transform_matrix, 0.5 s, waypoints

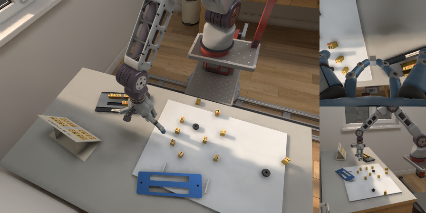R 853 -161 86, 0 1 -100, -11 -99 -1, 126, tips 18 -98 131, 18 104 128, -18 15 150, -18 -15 149. Camera 1184 109 758, -50 -29 -82, -39 92 -8
matrix: 0.994 -0.109 0.000 0.853 -0.109 -0.994 0.011 -0.161 -0.001 -0.011 -1.000 0.086; gripper: 0.126; thumb: 0.018 -0.098 0.131; index: 0.018 0.104 0.128; middle: -0.018 0.015 0.150; ring: -0.018 -0.015 0.149

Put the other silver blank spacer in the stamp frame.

matrix: 0.682 -0.731 0.001 0.817 -0.731 -0.682 -0.003 -0.283 0.003 0.002 -1.000 0.086; index: 0.018 0.104 0.129; middle: -0.018 0.004 0.146; ring: -0.018 -0.003 0.145
